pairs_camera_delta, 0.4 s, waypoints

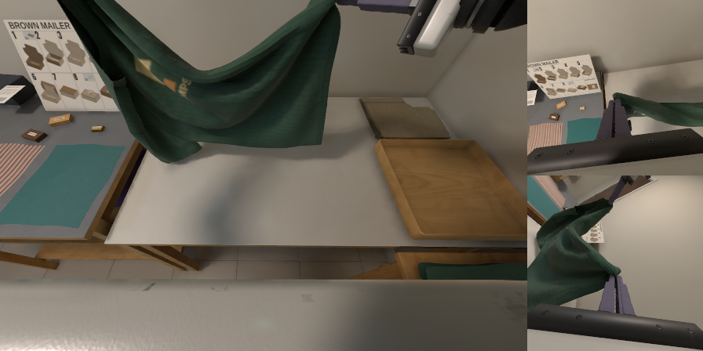R 135 -303 317, -72 -49 49, 26 -85 -46, 4. L -360 -360 300, 0 5 100, 100 0 0, 2. Base. Head 0 56. Camera 1356, 0 -56 -83

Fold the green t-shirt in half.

R: position x=+0 y=+0 z=+0 rotation rx=-0.1 ry=-0.2 rz=+0.0 grip=-4 | L: position x=+0 y=+0 z=+0 rotation rx=+0.0 ry=+0.0 rz=-0.1 grip=-2 | head pan=+0.1 tilt=-0.1
